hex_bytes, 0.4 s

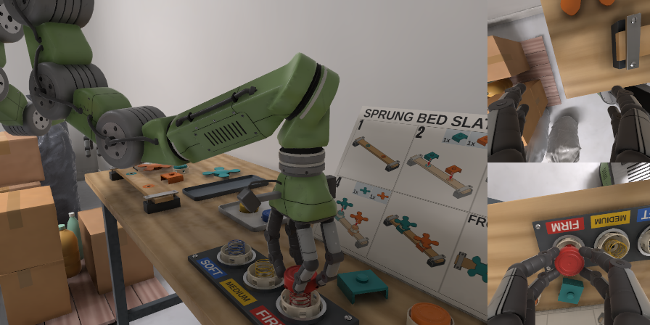R 72 279 475, 0 100 0, -44 0 90, 28, tips 19 -21 147, 18 23 147, -18 24 146, -18 -22 146. L -547 259 1324, 0 100 0, 31 0 -95, 126, tips 18 74 147, 18 -74 147, -18 -74 147, -18 74 147. Base. Camera 347, -1 24 97, 100 3 0

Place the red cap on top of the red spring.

7FE80584C7FF7477FFE66800800800800800800800800800800800800800800800800800800000800800800800800800800800800800800800800800800
